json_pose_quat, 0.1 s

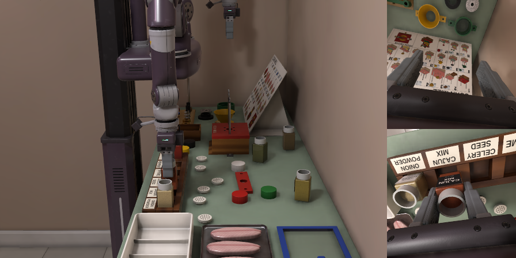R 59 -405 105, 0 1 -100, 1 100 1, 43. L 270 478 378, 0 0 -100, 0 100 0, 94. Base. Camera 188 -1715 649, -4 95 -31, 100 3 -3
{"right": {"position": [0.059, -0.405, 0.105], "rotation": [0.001, 0.006, 1.000, 0.004], "gripper": 0.043}, "left": {"position": [0.270, 0.478, 0.378], "rotation": [0.000, 0.000, -1.000, 0.001], "gripper": 0.094}, "base": [0.000, 0.000, 0.000]}

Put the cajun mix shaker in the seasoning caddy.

{"right": {"rotation": [0.000, 0.005, 1.000, 0.004], "gripper": 0.033}}
